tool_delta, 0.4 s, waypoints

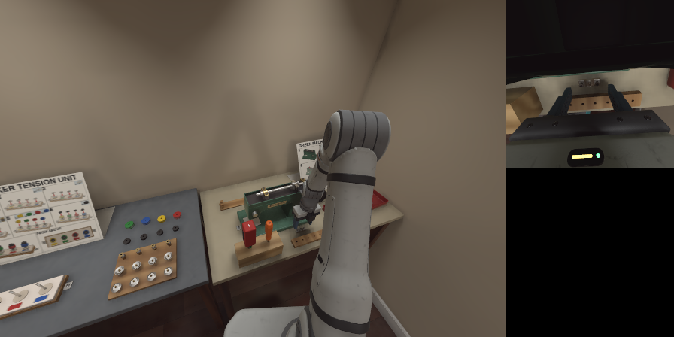R 230 710 493, 0 100 0, 95 0 32, 66. Base. Camera 767, 0 62 79, 100 0 0

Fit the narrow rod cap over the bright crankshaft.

R500500545500500500500 B500500500
